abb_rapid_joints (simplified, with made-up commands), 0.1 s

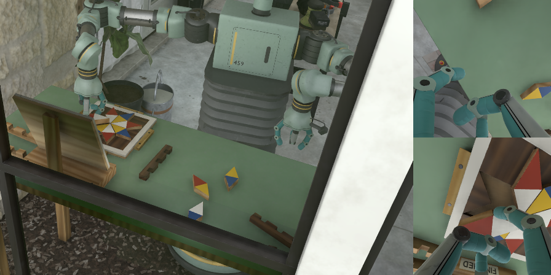R joints 67 89 -71 110 -124 104 94, 338 -511 57, 2 1 -100, 28 96 1, 42, tips 0 28 102, 26 14 147, -27 13 147. L joints 91 45 -86 128 -123 114 45, 369 178 109, 0 0 -100, 100 -2 0, 54, tips 0 -29 102, 33 -19 146, -33 -19 146. Torso joints 308. Base. Camera 1629 25 989, -81 -8 -58, -18 98 12
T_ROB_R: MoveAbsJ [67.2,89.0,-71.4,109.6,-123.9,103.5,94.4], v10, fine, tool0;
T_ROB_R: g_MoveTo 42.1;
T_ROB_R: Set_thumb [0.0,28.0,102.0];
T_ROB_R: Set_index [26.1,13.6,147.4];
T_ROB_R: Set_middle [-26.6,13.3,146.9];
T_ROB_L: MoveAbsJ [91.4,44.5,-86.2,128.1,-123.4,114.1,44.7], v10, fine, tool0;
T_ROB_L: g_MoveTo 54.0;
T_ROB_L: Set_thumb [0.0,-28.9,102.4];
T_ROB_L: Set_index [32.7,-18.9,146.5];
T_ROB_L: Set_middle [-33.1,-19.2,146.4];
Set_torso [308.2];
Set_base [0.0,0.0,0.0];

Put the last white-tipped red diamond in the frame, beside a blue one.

T_ROB_R: MoveAbsJ [67.1,88.8,-71.5,108.6,-123.7,104.7,92.7], v40, fine, tool0;
T_ROB_R: g_MoveTo 27.3;
T_ROB_R: Set_index [11.5,11.7,143.2];
T_ROB_R: Set_middle [-12.0,11.6,142.3];
T_ROB_L: g_MoveTo 54.1;
T_ROB_L: Set_thumb [0.0,-28.3,102.1];
T_ROB_L: Set_middle [-33.1,-18.9,146.3];
Set_base [0.0,-0.1,0.0];
